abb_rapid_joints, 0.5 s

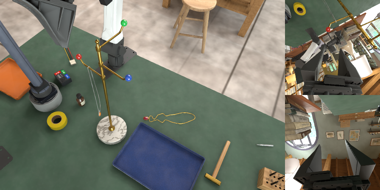R joints -2 -53 170 -18 85 -6, 350 -301 127, 99 5 -15, -7 99 -10, 75. L joints 77 -11 67 80 97 -40, 171 39 355, 28 -64 -71, 83 -21 51, 45. Camera 514 -140 678, -32 46 -83, 78 62 4
T_ROB_R: MoveAbsJ [-2.0,-53.0,169.6,-17.8,85.1,-6.4], vmax, fine, tool0;
T_ROB_R: g_MoveTo 75.0;
T_ROB_L: MoveAbsJ [76.9,-11.4,67.3,80.1,97.3,-39.9], vmax, fine, tool0;
T_ROB_L: g_MoveTo 45.0;

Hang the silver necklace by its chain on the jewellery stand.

T_ROB_L: MoveAbsJ [82.0,-8.6,62.0,82.6,95.8,-41.1], vmax, fine, tool0;
